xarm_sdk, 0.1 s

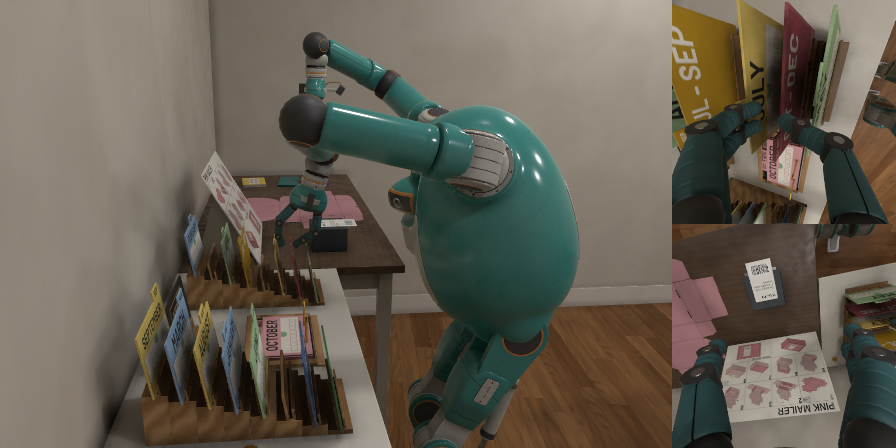R 386 -343 367, 1 0 -100, 0 100 0, 126, tips 0 -75 146, 12 74 147, -12 74 147. L 415 -6 141, 29 3 -96, -95 -13 -29, 18, tips 0 2 142, 12 -33 147, -12 -33 147. Base. Camera 285 1313 576, 2 -96 -28, -100 -3 1
right.set_servo_cartesian([386.5, -342.8, 367.4, -179.8, 0.4, -179.9])
right.set_gripper_position(850)
right.move_thumb(0.0, -74.9, 145.6)
right.move_index(11.5, 73.6, 146.7)
right.move_middle(-11.5, 73.6, 146.7)
left.set_servo_cartesian([414.8, -5.8, 141.2, -163.2, -0.5, -82.2])
left.set_gripper_position(121)
left.move_thumb(0.0, 2.4, 141.6)
left.move_index(11.5, -32.7, 146.9)
left.move_middle(-11.5, -32.7, 146.6)
base.move(0.0, 0.0, 0.0)

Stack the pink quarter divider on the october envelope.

right.set_servo_cartesian([386.5, -343.0, 367.5, -179.8, 0.4, -179.9])
left.set_servo_cartesian([411.0, -7.0, 121.9, -163.2, -0.5, -82.8])
left.set_gripper_position(118)
left.move_middle(-11.5, -32.8, 146.5)
